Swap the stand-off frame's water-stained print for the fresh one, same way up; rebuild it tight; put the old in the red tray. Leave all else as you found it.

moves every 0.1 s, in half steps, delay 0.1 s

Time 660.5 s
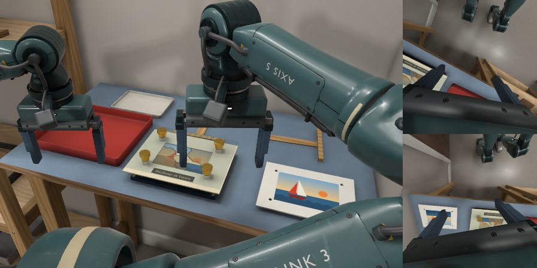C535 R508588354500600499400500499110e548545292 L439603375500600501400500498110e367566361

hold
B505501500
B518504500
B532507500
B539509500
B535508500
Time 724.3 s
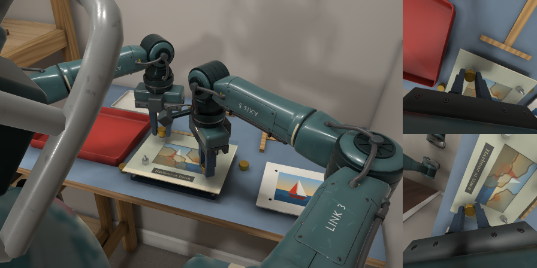C535 R504623390500600501447499585024e554573334 L477623427501600499600500509024e414578387

R500500500499382497500 L501500504499382502500
R500500500498380499500 L501500504501380503500
R500500500498380499500 L499500504501380503500
R500500500498380499500 L499500504500380500500
R500500500499388497510 L499500502500388500508
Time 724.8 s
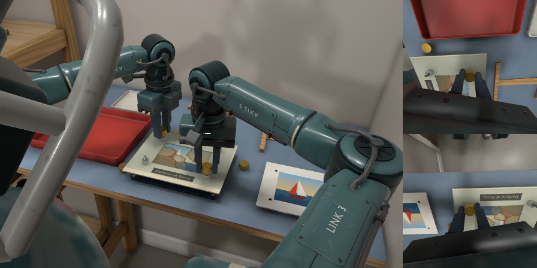C535 R504623390500600501401500488024e554574334 L477623427500600499535500594024e415578387

R500500500499432497508 L499500502499432502500
L499500502499476502500
R500502500500496500500
R500500500500508500500 L500500500500508500500
R500500500500550500500e501490498 L501500498501550498500
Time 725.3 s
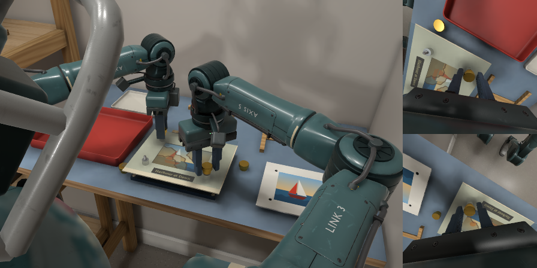C535 R504623390500600500409500459032e554574335 L477623428500600499506501600032e415578387

R500500500502594501500 L500500500501596498500
R500500500502614501500 L500500500500614500500
R502500501501620503500 L500500500500618500500
R502500501501620503500 L500500500501618498500
R500500500500620500500 L500500500501620498500
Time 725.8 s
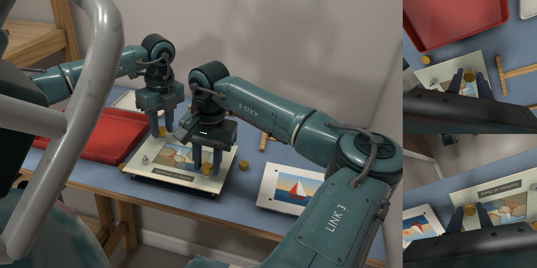C535 R504623390500600501418500558032e554572334 L477623427500600499588500547032e415578387

R500500500500618500500 L500500500501620498500
R500500500502618501500 L500500500501618498500
R500500500502620501500 L500500500501620498500
R500500500501618503500e500494500 L500500500501618498500
R500500500501618503500 L500500500500618500500
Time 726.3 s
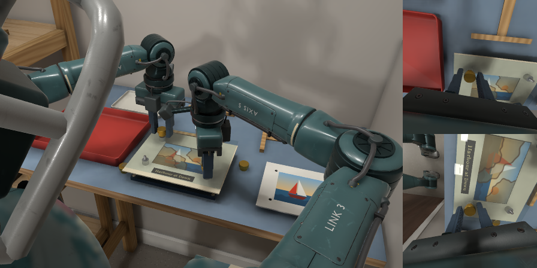C535 R504623390500600500516500599032e554572334 L477623427500600500580499440032e414577387

R500500500502620501500 L500500500500620500500
R500500500502618501500 L500500500501618498500
R500500500502618501500 L500500500501618498500
R500500500502618501500e501490498 L500500500501618498500
R500500500501618503500 L500500500501618498500
